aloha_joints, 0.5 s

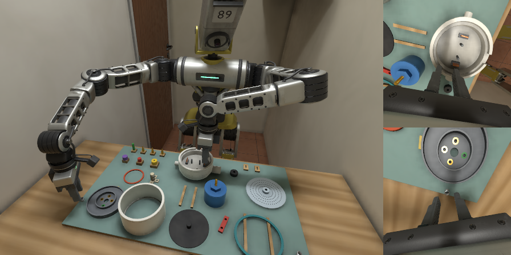R joints 93 43 -112 58 -77 75 -107, 556 -373 53, 0 0 -100, 87 49 0, 31. L joints 104 19 -107 111 -82 74 -2, 358 24 106, 0 0 -100, -100 1 0, 24. Torso joints 393. Base. Camera 915 73 583, -83 -15 -53, -19 98 1
[1.808, 0.334, -1.860, 1.929, -1.428, 1.298, -0.041, 0.22, 1.624, 0.757, -1.946, 1.006, -1.350, 1.306, -1.869, 0.28, 0.393, 0.000, 0.000, 0.000]

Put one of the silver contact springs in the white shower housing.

[1.830, 0.631, -1.918, 1.866, -1.421, 1.337, -0.403, 0.26, 1.624, 0.757, -1.947, 1.007, -1.350, 1.306, -1.869, 0.28, 0.393, 0.000, 0.000, 0.000]
